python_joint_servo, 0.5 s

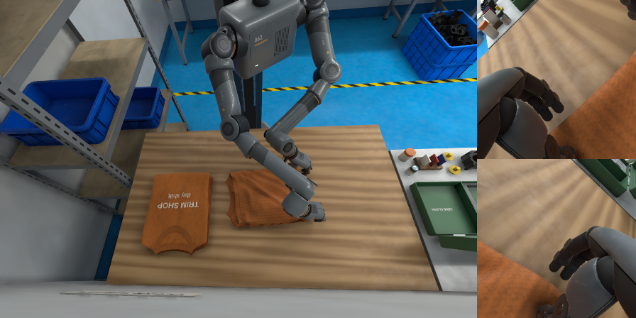R joints 45 26 -25 52 65 -67 -51, 683 -218 32, -5 -7 -100, 52 85 -9, 45, tips 17 16 124, 26 78 125, 6 78 125, -15 78 121. L joints 63 -2 -85 67 40 -97 136, 512 -126 34, -6 -8 -100, -63 -77 9, 44, tips 17 -17 124, 26 -77 125, 6 -77 125, -15 -78 121. Torso joints 672. Base. Camera 759 -529 957, -44 21 -87, 55 83 -8
right.servo_j([0.785, 0.459, -0.443, 0.907, 1.132, -1.162, -0.882])
right.gripper.move(0.045)
right.move_thumb(0.017, 0.016, 0.124)
right.move_index(0.026, 0.078, 0.125)
right.move_middle(0.006, 0.078, 0.125)
right.move_ring(-0.015, 0.078, 0.121)
left.servo_j([1.092, -0.027, -1.484, 1.167, 0.700, -1.699, 2.370])
left.gripper.move(0.044)
left.move_thumb(0.017, -0.017, 0.124)
left.move_index(0.026, -0.077, 0.125)
left.move_middle(0.006, -0.077, 0.125)
left.move_ring(-0.015, -0.078, 0.121)
torso.move(0.672)
base.move(0.000, 0.000, 0.000)

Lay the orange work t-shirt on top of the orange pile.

right.servo_j([0.790, 0.453, -0.445, 0.885, 1.135, -1.153, -0.896])
right.gripper.move(0.044)
right.move_thumb(0.017, 0.017, 0.124)
right.move_index(0.026, 0.077, 0.125)
left.servo_j([1.089, -0.033, -1.489, 1.153, 0.698, -1.690, 2.369])
left.move_thumb(0.017, -0.016, 0.124)
left.move_middle(0.006, -0.078, 0.124)
